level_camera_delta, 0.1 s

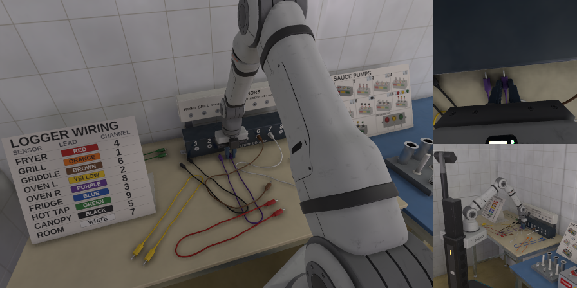R 26 555 691, -4 99 13, 97 0 25, 14. Base. Camera 568, -3 58 81, 100 5 0

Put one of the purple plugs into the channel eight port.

R501489500500500500486 B500500500
